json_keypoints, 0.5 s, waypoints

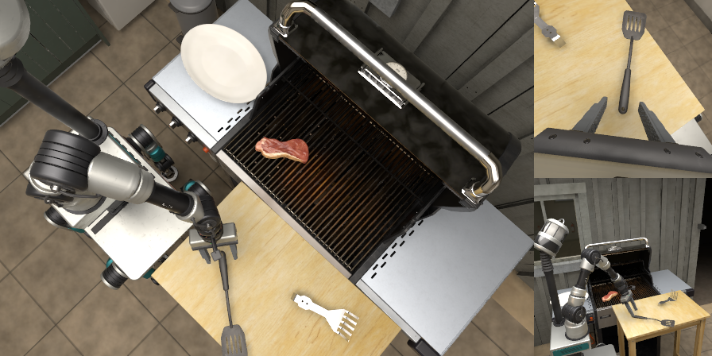R 463 148 49, 33 -24 -91, -60 -80 0, 72. Camera 554 247 1248, -13 15 -98, 72 70 1
{"arm": {"points": [424.4, 176.9, 158.3, 491.1, 184.8, 48.7, 435.8, 111.1, 48.4]}}

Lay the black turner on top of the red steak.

{"arm": {"points": [434.7, 166.8, 125.4, 501.5, 174.8, 15.9, 446.2, 101.0, 15.7]}}
